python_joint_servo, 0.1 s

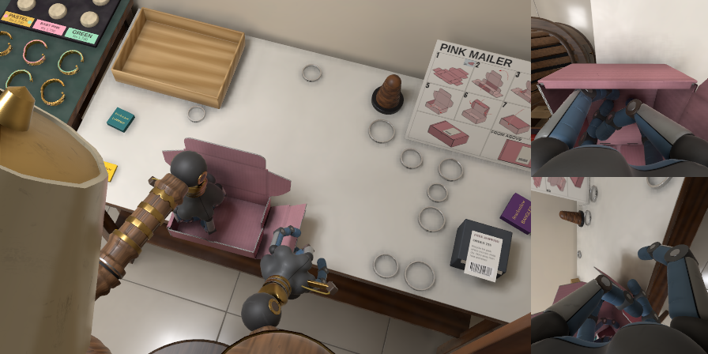R joints -25 -29 0 109 -42 -42 -94, 499 -191 907, 78 -14 -61, -44 57 -69, 0, tips 0 35 122, 57 0 179, 1 35 179, -35 0 179. L joints -20 3 2 85 0 -88 -116, 532 99 815, 0 1 -100, 69 73 0, 0, tips 0 -35 122, 13 0 174, 5 -24 173, -22 8 173. Torso joints 623. Base. Camera 54 -245 2301, 39 13 -91, 30 -95 -1
right.servo_j([-0.438, -0.506, 0.006, 1.911, -0.733, -0.740, -1.642])
right.gripper.move(0.000)
right.move_thumb(0.000, 0.035, 0.122)
right.move_index(0.057, 0.000, 0.179)
right.move_middle(0.001, 0.035, 0.179)
right.move_ring(-0.035, 0.000, 0.179)
left.servo_j([-0.342, 0.052, 0.040, 1.476, -0.005, -1.533, -2.025])
left.gripper.move(0.000)
left.move_thumb(0.000, -0.035, 0.122)
left.move_index(0.013, 0.000, 0.174)
left.move_middle(0.005, -0.024, 0.173)
left.move_ring(-0.022, 0.008, 0.173)
torso.move(0.623)
base.move(0.000, 0.000, 0.000)

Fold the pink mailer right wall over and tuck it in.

right.servo_j([-0.444, -0.484, -0.013, 1.975, -0.643, -0.837, -1.676])
right.move_thumb(0.000, 0.034, 0.122)
right.move_middle(-0.003, 0.030, 0.177)
left.servo_j([-0.340, 0.048, 0.042, 1.450, -0.003, -1.498, -2.032])
left.move_index(0.030, 0.000, 0.182)
left.move_middle(0.004, -0.024, 0.174)
left.move_ring(-0.024, 0.008, 0.173)
torso.move(0.622)
